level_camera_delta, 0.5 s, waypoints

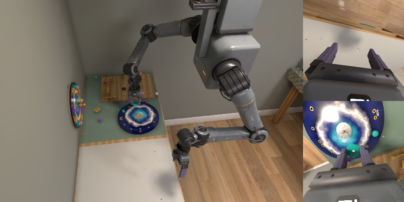R -83 1124 1092, 0 100 1, -99 0 12, 41. L 170 1062 570, -6 98 -19, 22 -18 -96, 94. Base. Camera 1233, 2 71 70, 100 -3 0

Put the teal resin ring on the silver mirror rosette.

R520522449499500499490 L500500500
